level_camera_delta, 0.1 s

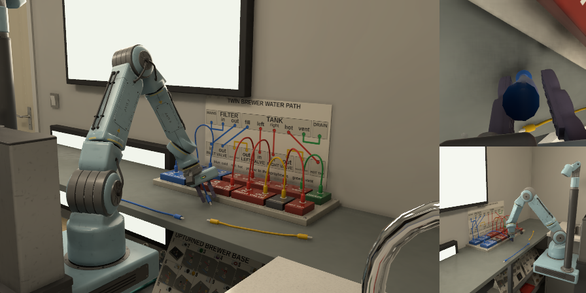R -44 451 1357, 41 90 -12, 90 -39 17, 27. Base. Camera 474, 0 19 98, 100 -2 0

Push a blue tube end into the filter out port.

R501503503501500499473 B500500500
